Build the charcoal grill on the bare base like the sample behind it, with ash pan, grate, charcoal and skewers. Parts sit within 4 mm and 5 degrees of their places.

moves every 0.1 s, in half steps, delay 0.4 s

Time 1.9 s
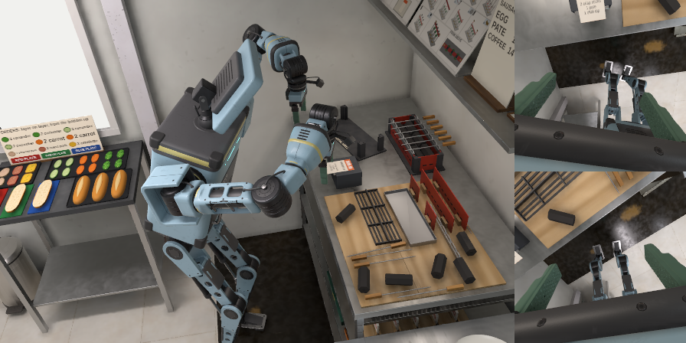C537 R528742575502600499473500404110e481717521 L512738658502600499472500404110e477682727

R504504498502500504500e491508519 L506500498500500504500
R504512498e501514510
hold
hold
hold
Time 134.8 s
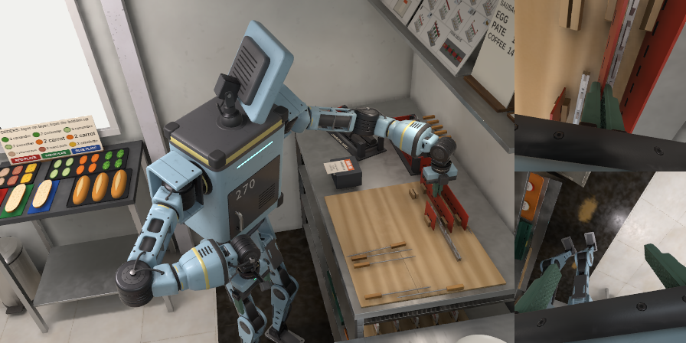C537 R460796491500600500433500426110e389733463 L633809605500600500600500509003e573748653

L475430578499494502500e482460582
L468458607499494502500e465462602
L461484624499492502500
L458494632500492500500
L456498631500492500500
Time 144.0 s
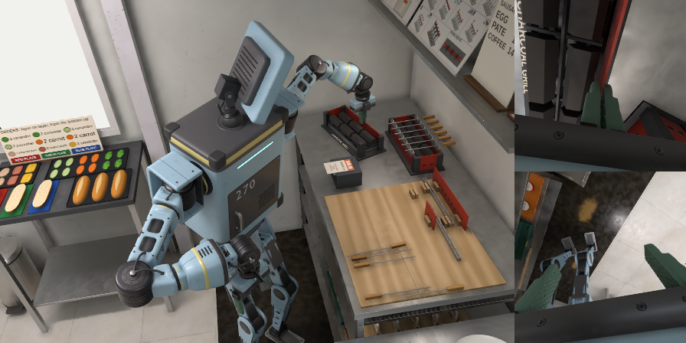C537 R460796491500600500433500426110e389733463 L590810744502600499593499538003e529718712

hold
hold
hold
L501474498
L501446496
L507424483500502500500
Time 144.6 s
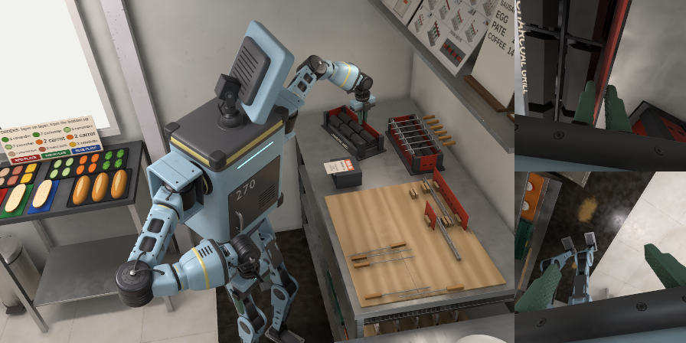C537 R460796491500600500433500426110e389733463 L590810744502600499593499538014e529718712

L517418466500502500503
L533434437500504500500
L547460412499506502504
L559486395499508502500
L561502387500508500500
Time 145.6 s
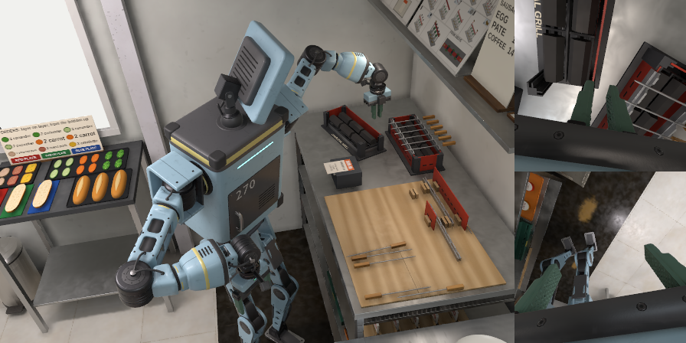C537 R460796491500600500433500426110e389733463 L604791716501600499595499531018e533708709

L562506385500510500503
L560508385500508500500
L560508385500508500500
L562508385500508500500
L562508385500508500504
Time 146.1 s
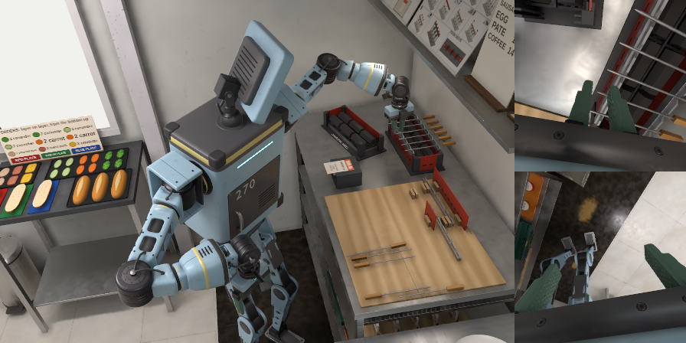C537 R460796491500600500433500426110e389733463 L620792685501600499597499524024e549718700

L560508385500508500500e562546404
L560506385500510500500
L560504389503508499500
L554508395503508499500
L542506419500506500500
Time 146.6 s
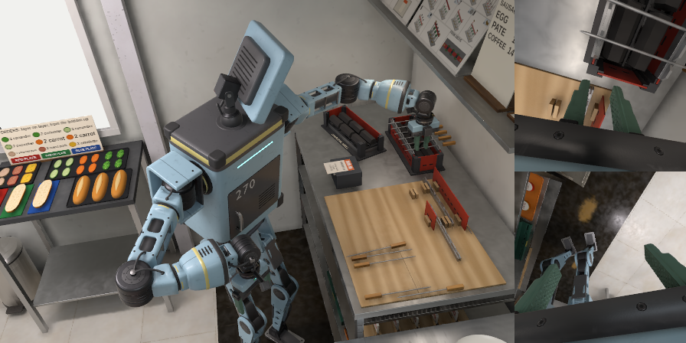C537 R460796491500600500433500426110e389733463 L635794657500600499598500517028e562731685

L530502446500504500503
L514502475
L504502493
hold
hold
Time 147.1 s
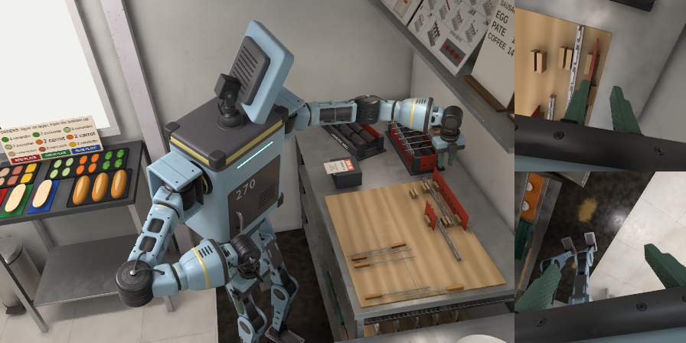C537 R460796491500600500433500426110e389733463 L649795629500600500599500510028e576738653

L500500500
hold
hold
hold
L497488482
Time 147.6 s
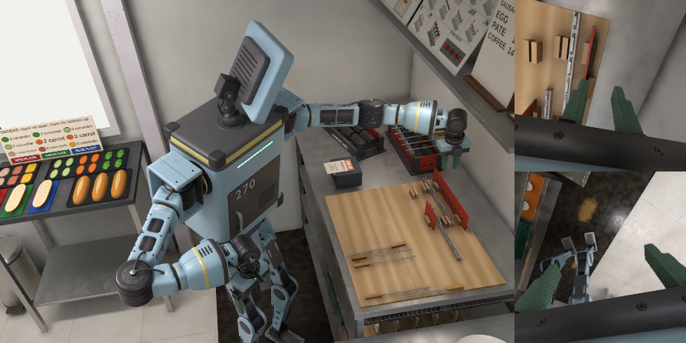C537 R460796491500600500433500426110e389733463 L651796626500600500600500509031e577737647

L492478460
L485494428500502500500
L480522410
L484552419
L490568446
L493566475
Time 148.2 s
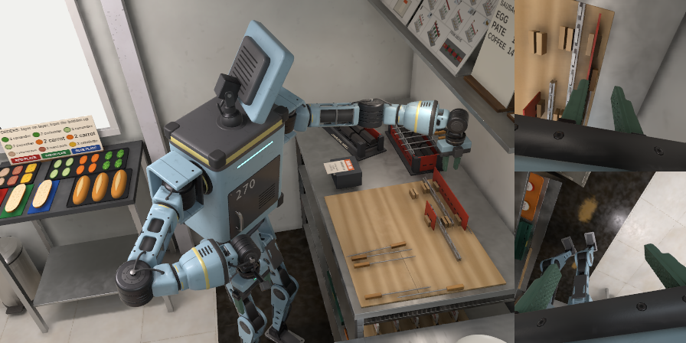C537 R460796491500600500433500426110e389733463 L649793618500600500600500509031e577737646

L498550493
L500528500
hold
hold
L500500500501500498469
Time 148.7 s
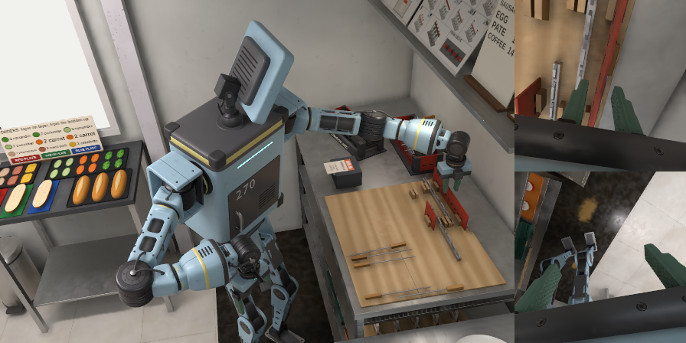C537 R460796491500600500433500426110e389733463 L646808605500600500600500509031e576744636

hold
L500500500500500500500
hold
hold
hold
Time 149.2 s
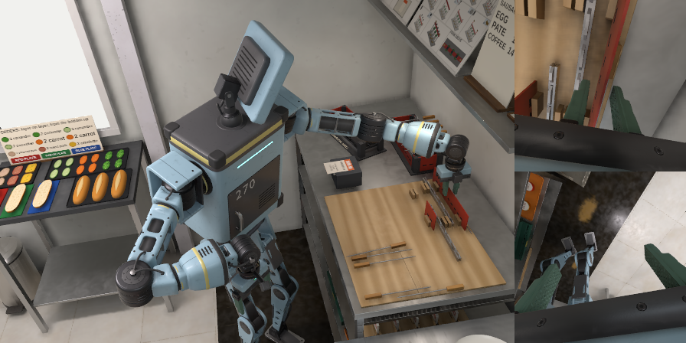C537 R460796491500600500433500426110e389733463 L646809605501600500600499509013e576745636

L500498500
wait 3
L500472500
L499444502e507472525
L495420509
L490412520
L482410536499498502500
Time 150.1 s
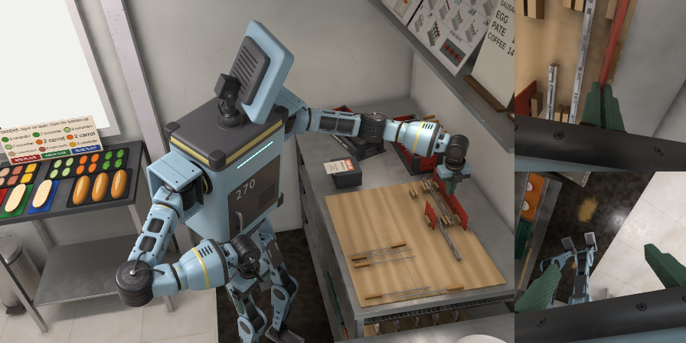C537 R460796491500600500433500426110e389733463 L646809605500600500600500509003e576744637

L472420554499496502500
L463440576498494499500
L453458594500494500500
L447480607499494502500
L445494615499494502500
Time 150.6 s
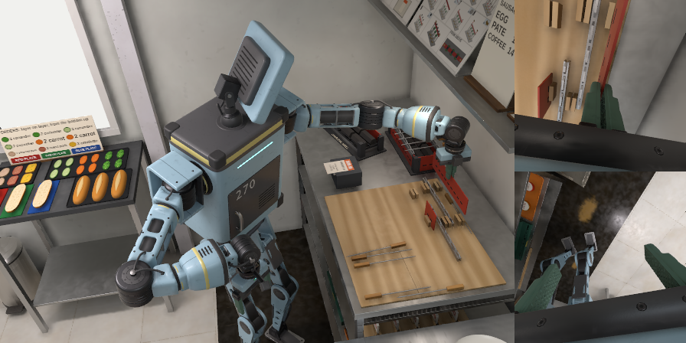C537 R460796491500600500433500426110e389733463 L644790609500600500600500509003e577737648

L444504617499494502500
L442506618500494500500
L441506620500492500500
L441506620500492500500
L444506617500494500500e424448566
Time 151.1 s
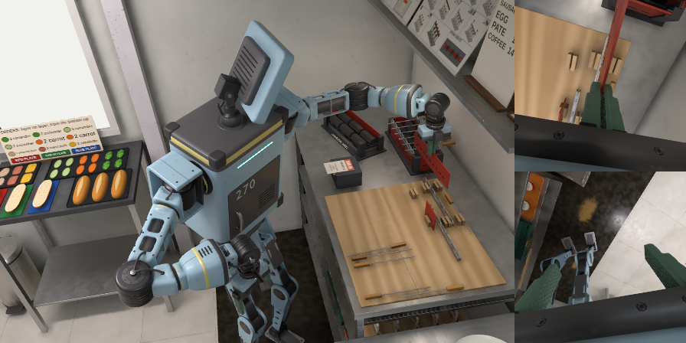C537 R460796491500600500433500426110e389733463 L631780638501600500599499515003e564730683

L444506617500494500500e423456557
L442506616499492502500
L442506618500492500500
L442508618500494500500
L444506617500494500500
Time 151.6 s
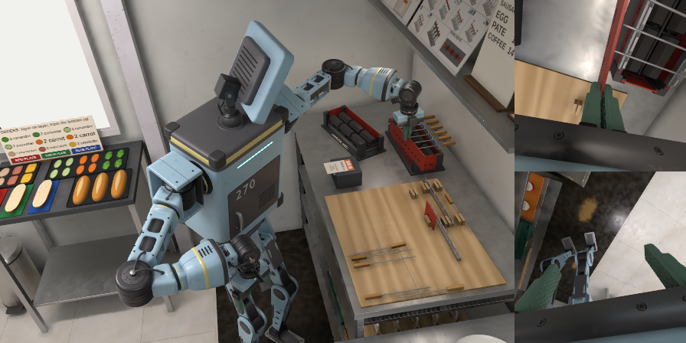C537 R460796491500600500433500426110e389733463 L617782666501600500598499520003e548717701

L443504618500494500500
L442506616502494501500e441490521
L442506616502492501500
L442506616500492500500
L442506616500494500500
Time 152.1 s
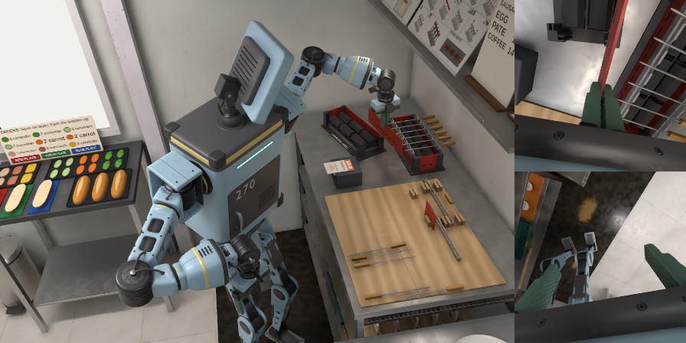C537 R460796491500600500433500426110e389733463 L600785701501600499596499527003e525706712

L443506614500494500500
L443506612502494501500
L448504605502494501500
L459504582500494500500
L472502554
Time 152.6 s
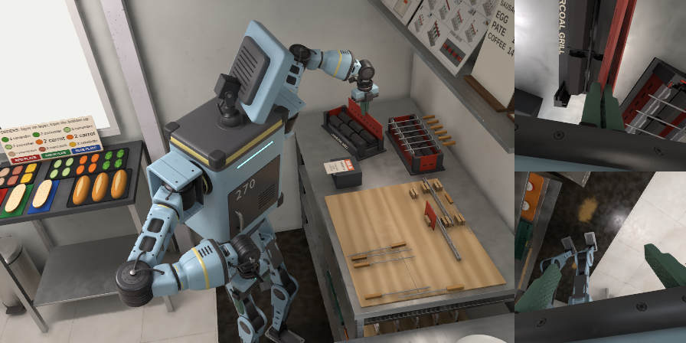C537 R460796491500600500433500426110e389733463 L585787732501600499594499533003e513707716

L488500525
L496498507
hold
hold
L488500473
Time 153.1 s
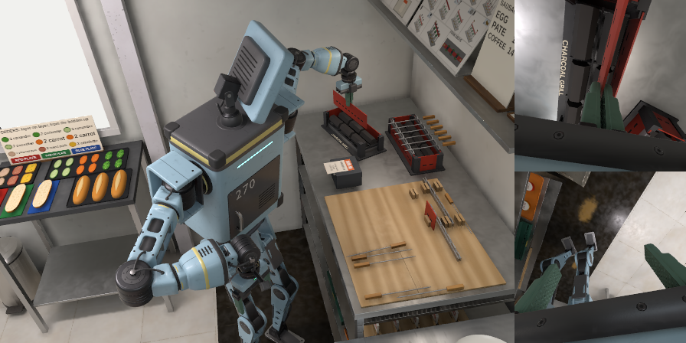C537 R460796492500600500433500426110e389733463 L575789753502600498593499537003e510710718

L471502445
L459502424502498501500
L457502417e444466497
L465506430
L478510455
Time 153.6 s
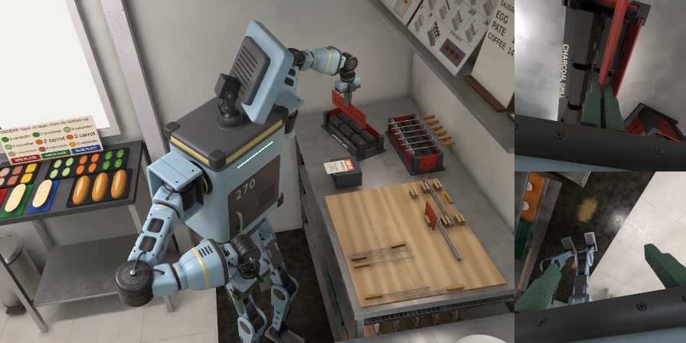C537 R460796492500600500433500426110e389733463 L574789752501600499593499537003e508709718

L490516478
L498518493
L500512500
hold
hold
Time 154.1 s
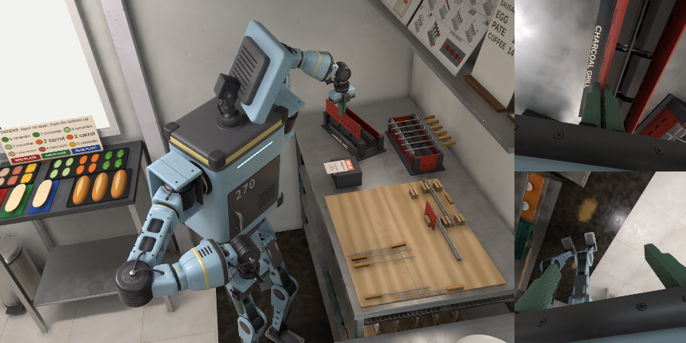C537 R460796491500600500433500426110e389733463 L564791734501600500593499538003e496702717

hold
L500518500
L500540500
L500552500
L500554500
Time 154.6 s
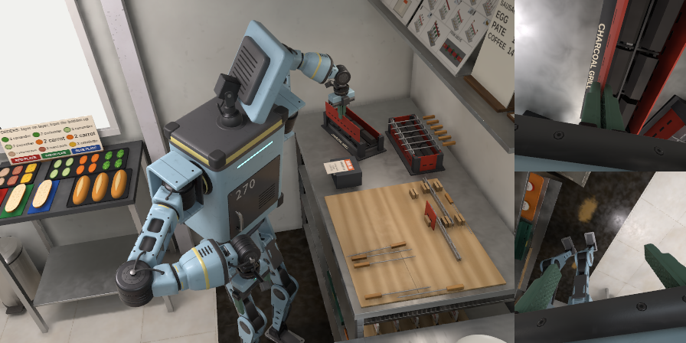C537 R460796491500600500433500426110e389733463 L564793734501600500593499538003e496703717

L500550500
L500542500
L500530500
L500520500
hold
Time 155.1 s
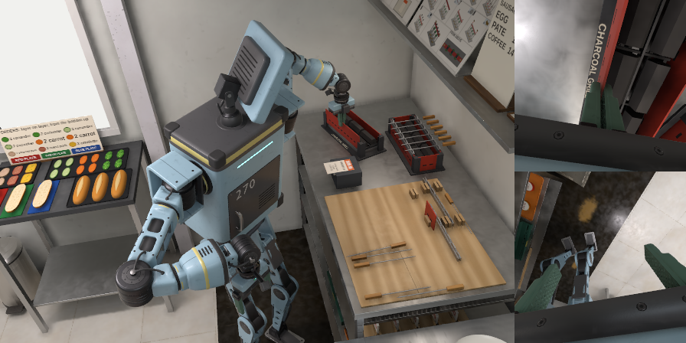C537 R460796491500600500433500426110e389733463 L564806734501600500592499538003e500708718

hold
hold
L500500500500500500500
hold
hold
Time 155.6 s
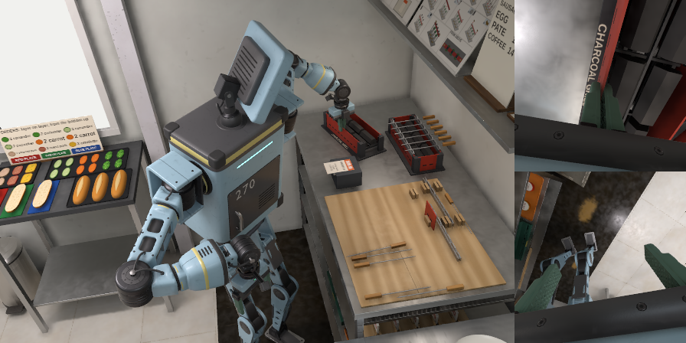C537 R460796491500600500433500426110e389733463 L564810734501600500592499538003e502711719

hold
L500500500500500500511
hold
hold
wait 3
L500474500
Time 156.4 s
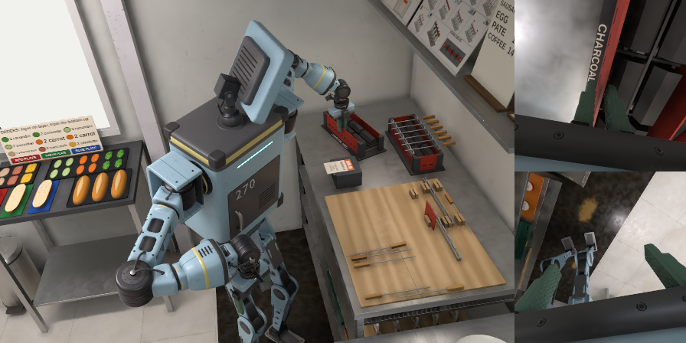C537 R460796491500600500433500426110e389733463 L564811734501600500592499538014e502710719

L501450498
L500440500
L500446500
L500468500
L500490500
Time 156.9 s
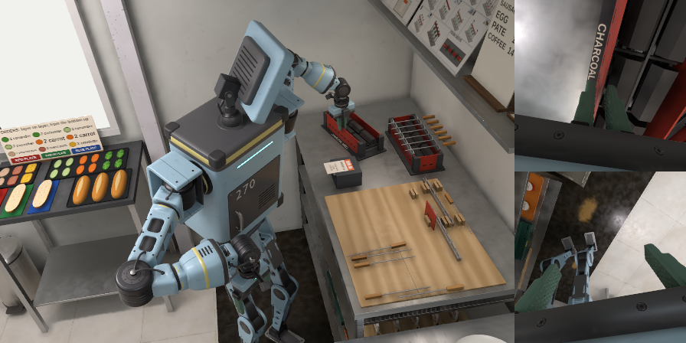C537 R460796491500600500433500426110e389733463 L564805734501600500592499538014e500708718

hold
hold
hold
B500500499
B499497492
B498492477
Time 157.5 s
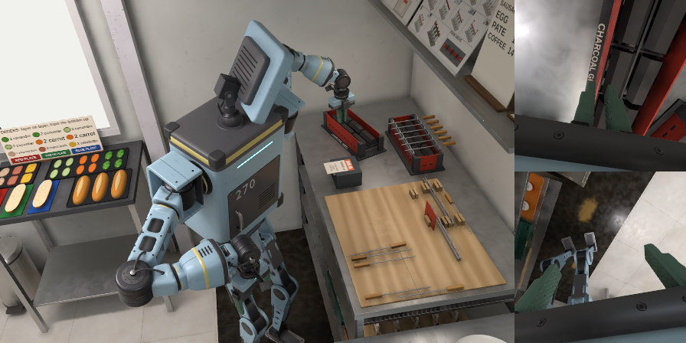C537 R460796491500600500433500426110e389733463 L564798734501600500593499538014e498704717

B496487461
B495482447
B494478437
B493477431
B492477429
B493477431
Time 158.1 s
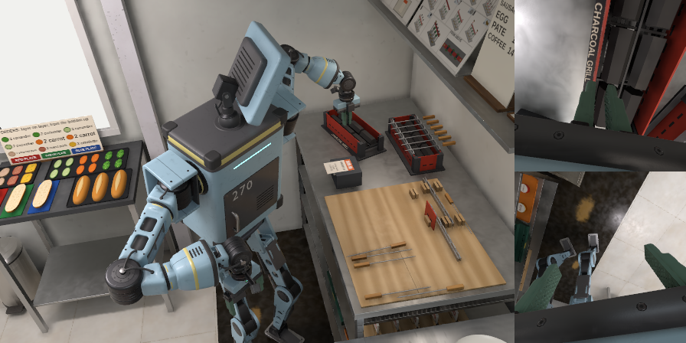C537 R449796489500600500427500432110e371733468 L572798722501600500595499530014e507704709

B494479438
B495483449
B496487462
B498492477
hold
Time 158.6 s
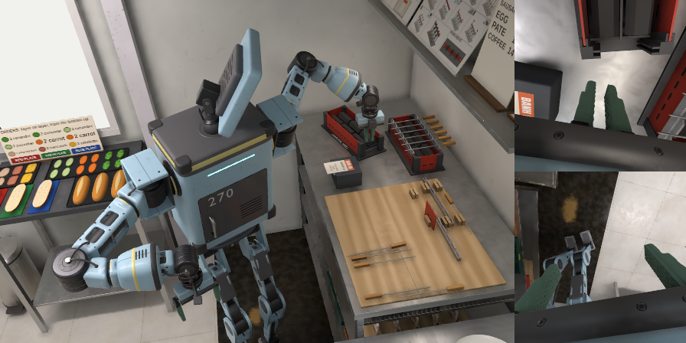C537 R414796487500600500413500450110e338733482 L588798685501600500600499508014e521704690

hold
hold
hold
hold
L508498471500498500500
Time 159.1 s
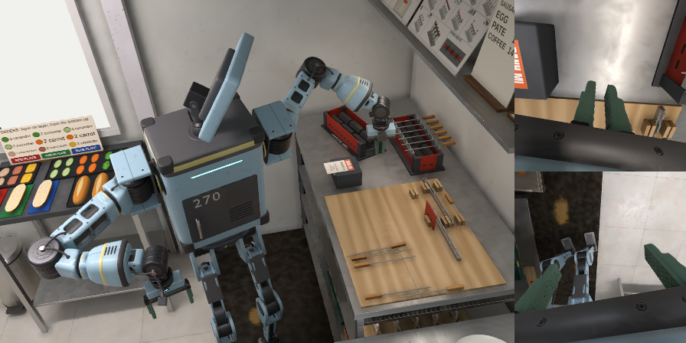C537 R396796489500600500408500461110e320733493 L593798664501600500600499495014e526704678

L522500439500498500505
L536500405500496500500
L542498384500494500507
L544498373500494500500e569512453
L546500371500494500503e570522449
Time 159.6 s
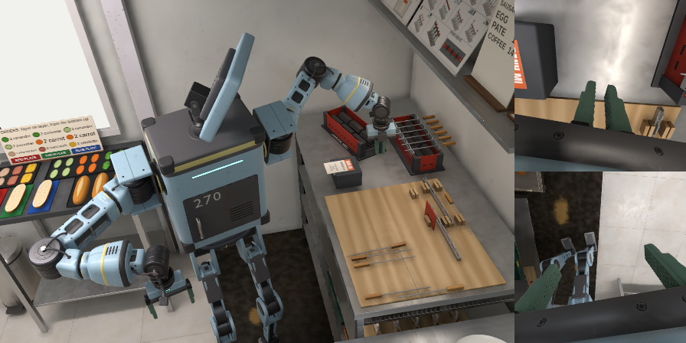C537 R397796489500600500408500461110e320733493 L594798661501600500600499496014e530703676

L548500371500494500500e571528443
L548498369500494500503e569532439
L546498369500494500500e566540433
L546498369500494500500
L544500373500496500500
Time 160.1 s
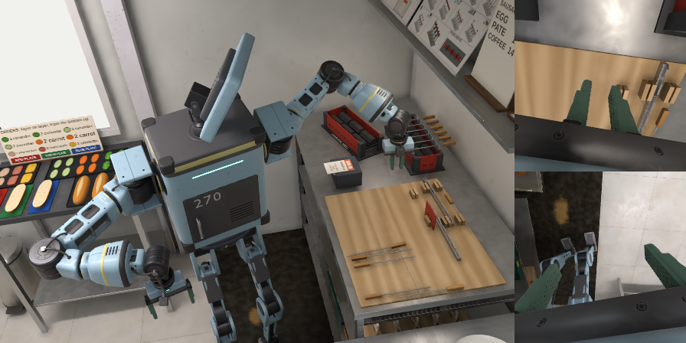C537 R397796489500600500408500461110e320733493 L605798629500600500600500501023e548707663

L541500382500496500503
L533500407500496500500
L522500437500496498500
L512498468
L503498490
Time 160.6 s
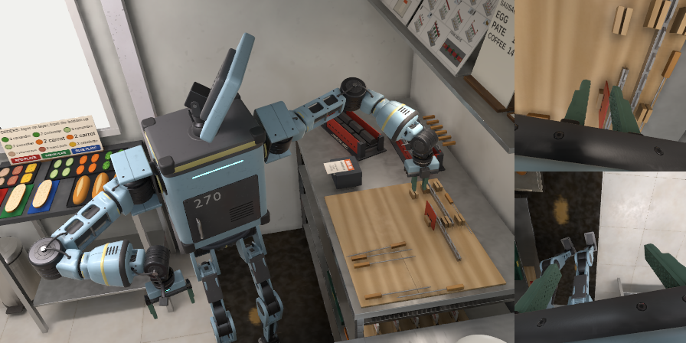C537 R397796489500600500408500461110e320733493 L616797598500600500600500506026e562716647

L500500500
hold
hold
hold
hold
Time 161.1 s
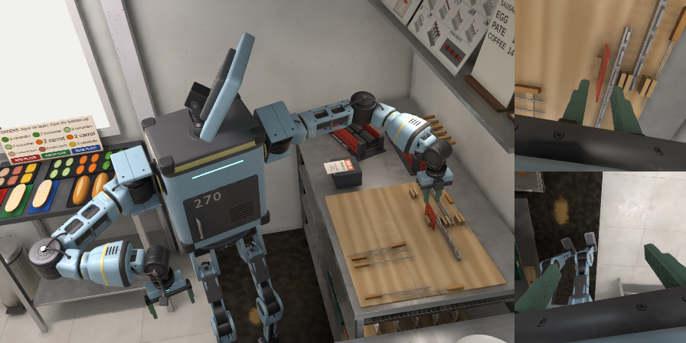C537 R397796489500600500408500461110e320733493 L621797583500600500600500509029e567723636

L502500502
hold
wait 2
L502528500
L502554500
L502562500
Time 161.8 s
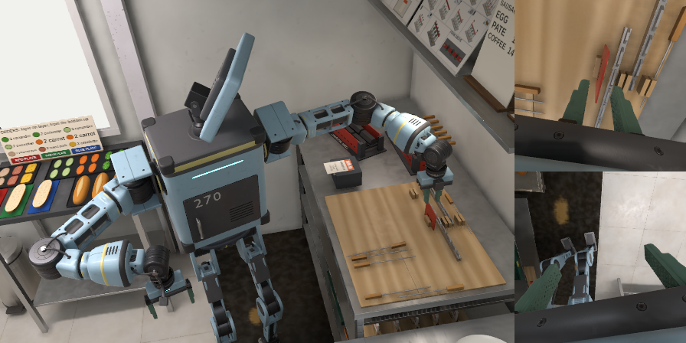C537 R397796489500600500408500461110e320733493 L621797583500600500600500509029e567723636

L504550499
L502530500
hold
hold
L498500500500500500470
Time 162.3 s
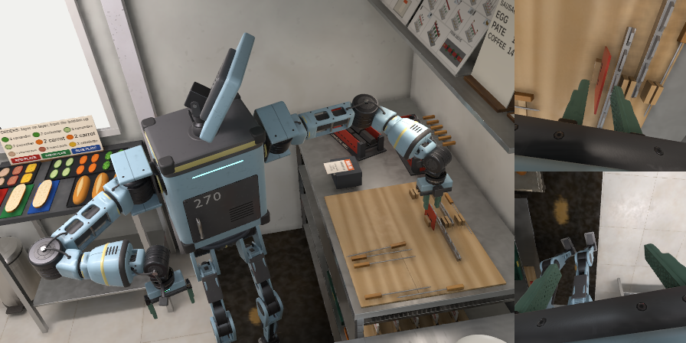C537 R397796489500600500408500461110e320733493 L622807583500600500600500509029e569726632

L500500500
hold
hold
hold
hold
hold
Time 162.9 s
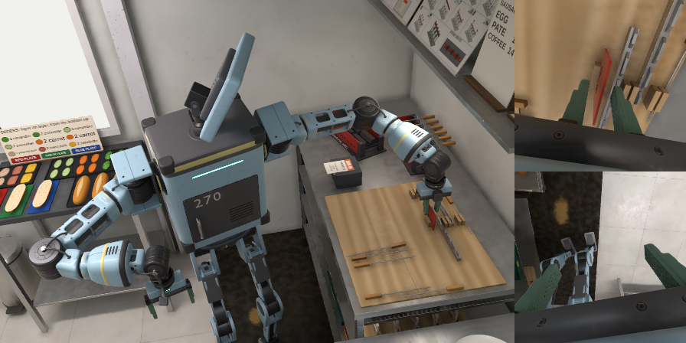C537 R397796489500600500408500461110e320733493 L622810583500600500600500509029e569727632

hold
L500472500
L499444504500502500500
L493428527500510500500
L487432556500520500500
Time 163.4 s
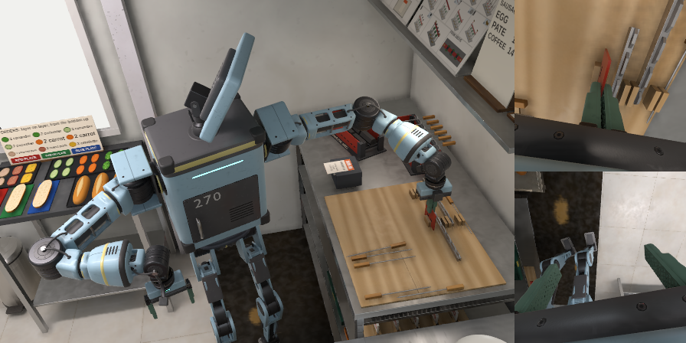C537 R397796489500600500408500461110e320733493 L622810583500600500600500509002e569727632

L479452591500530500500e463454573
L471476617500538502500e454458580
L468490629500542502500
L470492629500544502500
L468494629500544502500
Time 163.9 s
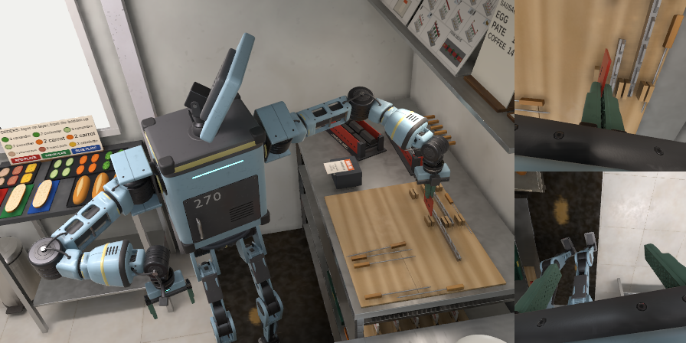C537 R397796489500600500408500461110e320733493 L620795591501600500600499498002e566720640

L468492627500544500500
L468492627500544500500e437482558
L468492629500544502500e438492554
L470492629500544502500e440498548
L470492629502544500500e441500544
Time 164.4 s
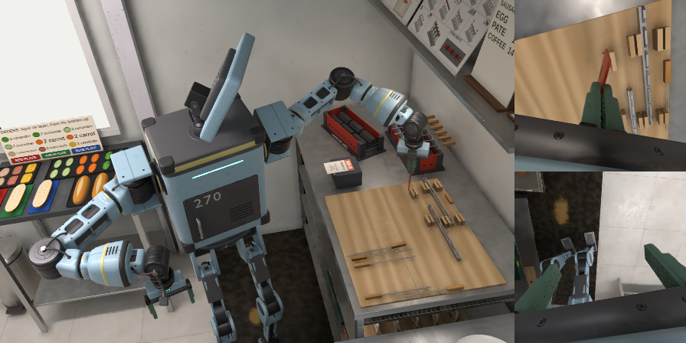C537 R397796489500600500408500461110e320733493 L611792629501600500590499457002e548707663

L468494627502544500500e442506538
L468492625500544500500
L469492623500542502500
L472494616500540502500
L477496592502532500500
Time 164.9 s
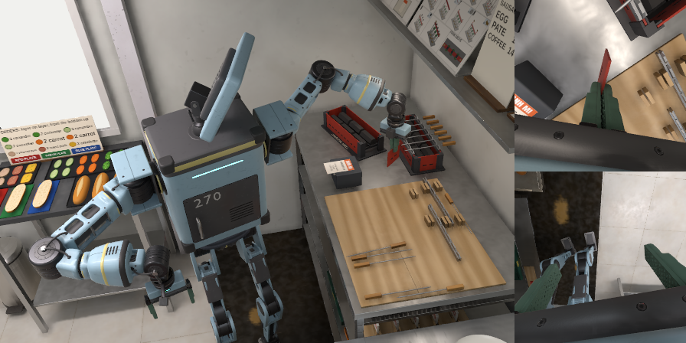C537 R397796489500600500408500461110e320733493 L604790660501600500569499427002e535707674

L484496561502522500500
L492496529500512500500
L499498508500504500500
hold
hold
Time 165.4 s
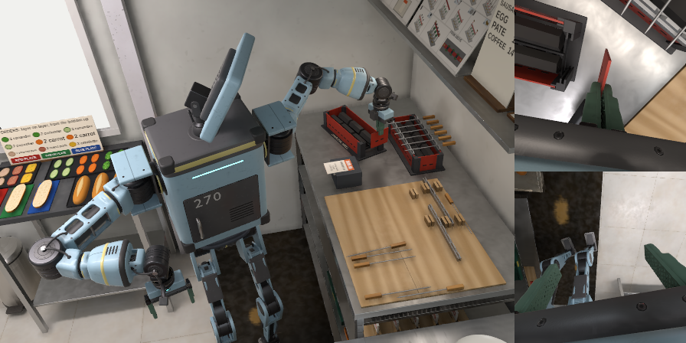C537 R397796489500600500408500461110e320733493 L597789690501600500539499408002e523711681

L489502528
L480504551
L477508553498498500500
L483512538
L493516521
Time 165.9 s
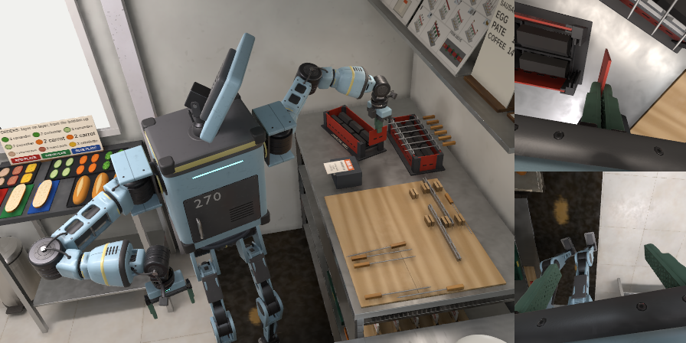C537 R397796489500600500408500461110e320733493 L596789693501600500537500407002e522712681

L499518506
L502512500
hold
hold
hold
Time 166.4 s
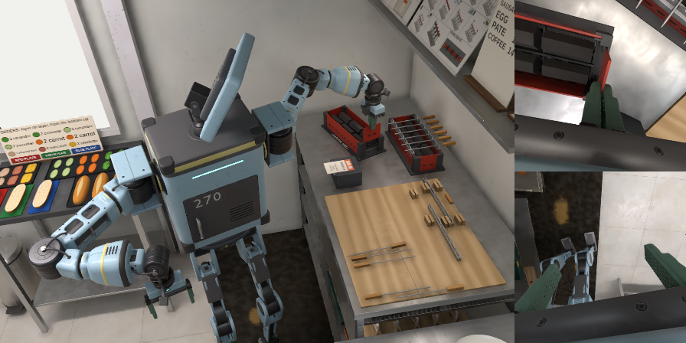C537 R397796489500600500408500461110e320733493 L592793702501600499538499408002e520715683

hold
L500520500
L500540500
L500554500
L500556500
L500552498
L500542500
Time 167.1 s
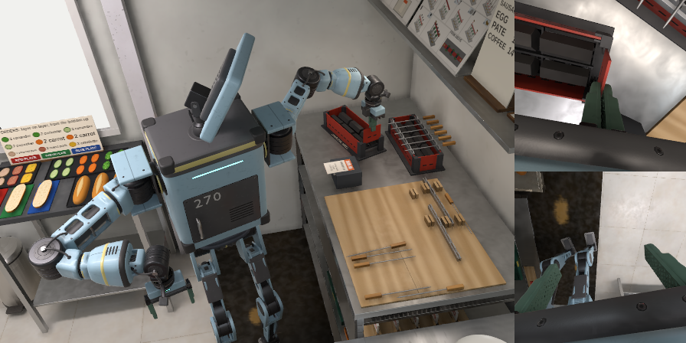C537 R397796489500600500408500461110e320733493 L592796702501600499538499408002e521718682

L500530500
L500520500
hold
L500506500
hold
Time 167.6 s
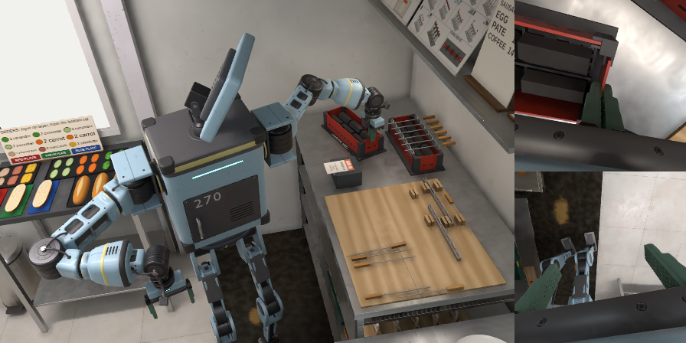C537 R397796489500600500408500461110e320733493 L592809702501600499538499408002e523726682

hold
L502502502500500500500
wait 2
L500502500
L500500500
hold
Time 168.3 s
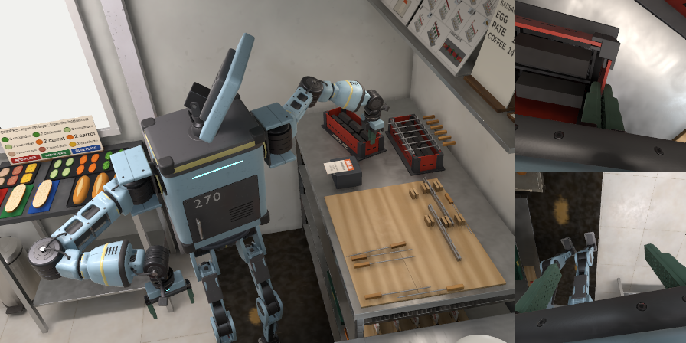C537 R397796489500600500408500461110e320733493 L592810702501600499538499407002e523726682

hold
hold
hold
L500500500500500500512
hold
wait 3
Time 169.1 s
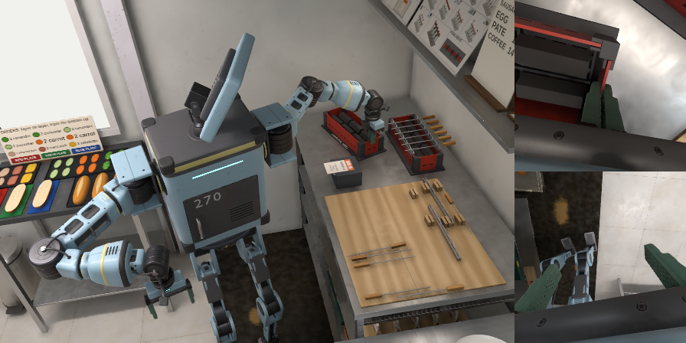C537 R397796489500600500408500461110e320733493 L593810702501600499538499408010e523726682

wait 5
L500474498
L503454490500498502500
L518462451500486500500
L537484409500474500503
L548498383500466500500
L551504377500462500500
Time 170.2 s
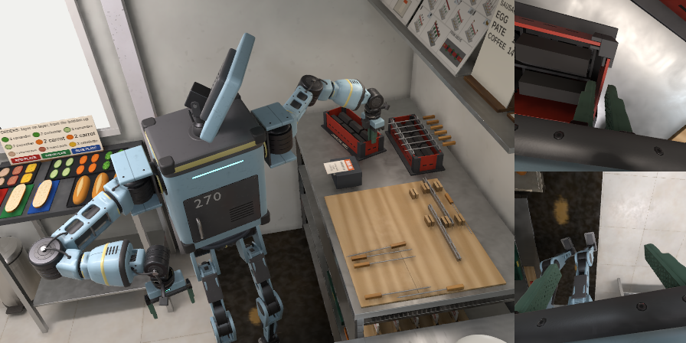C537 R397796489500600500408500461110e320733493 L593807701501600499538499408014e523725682

L551508375500462500500
L551508377500464498504
L551506375500464498500
L549506375500462500500
L549506377500462500500
